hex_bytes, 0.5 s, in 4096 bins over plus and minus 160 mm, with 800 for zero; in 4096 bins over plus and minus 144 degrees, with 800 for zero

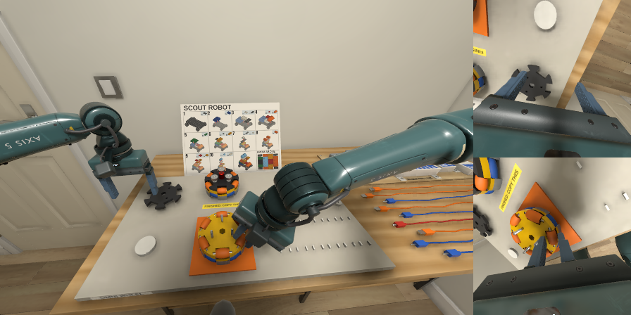R 17 354 212, -37 91 17, 83 41 -39, 24. L -285 316 323, 0 100 -1, -99 0 -14, 96. Base. Head -4 32. Camera 426, 0 53 85, 100 0 0

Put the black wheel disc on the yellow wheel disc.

9E88C86627E57C26CBB9160A5F79557FD8017E2217800800800800800
